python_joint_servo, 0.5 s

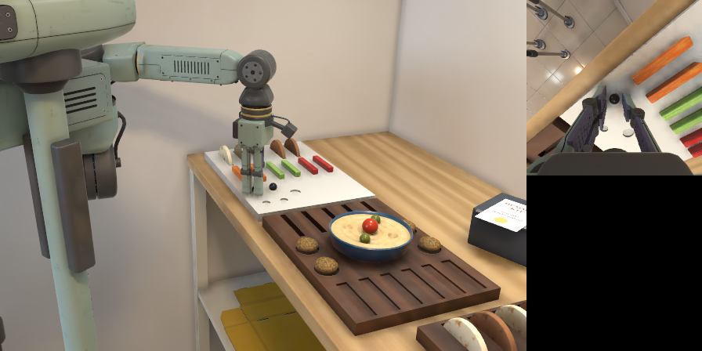R joints -56 104 82 121 74 90 6, 627 -44 38, 0 0 -100, 95 32 0, 26. Torso joints 618. Base. Camera -270 -729 517, 74 55 -38, 60 -80 2
arm.servo_j([-0.981, 1.808, 1.431, 2.111, 1.291, 1.565, 0.099])
arm.gripper.move(0.026)
torso.move(0.618)
base.move(0.000, 0.000, 0.000)

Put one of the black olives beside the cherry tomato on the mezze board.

arm.gripper.move(0.013)
